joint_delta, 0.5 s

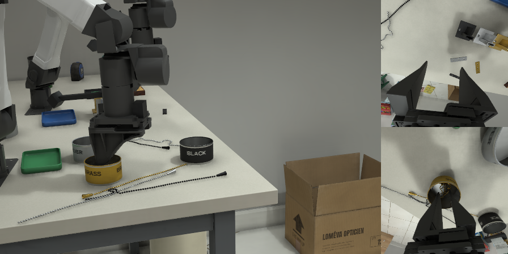R joints -16 3 120 56 90 0, 286 -362 39, 2 0 -100, 27 96 0, 22. L joints 37 27 74 77 92 51, 339 54 103, 4 1 -100, -24 97 0, 75. Camera 371 -1332 363, 9 96 -27, 99 -10 -3

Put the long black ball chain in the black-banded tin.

R500500465543500494500
